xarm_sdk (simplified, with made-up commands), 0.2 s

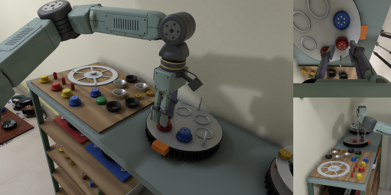R 638 -208 90, 0 0 -100, -100 0 0, 42. Base. Camera 208 -468 433, 68 53 -50, 64 -76 7
arm.set_servo_cartesian([638.0, -207.8, 90.3, -179.9, 0.0, -89.9])
arm.set_gripper_position(300)
base.move(0.0, 0.0, 0.0)

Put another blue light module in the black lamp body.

arm.set_servo_cartesian([639.0, -180.1, 124.7, -179.9, 0.1, -89.8])
arm.set_gripper_position(306)
base.move(-0.2, 0.1, 0.0)
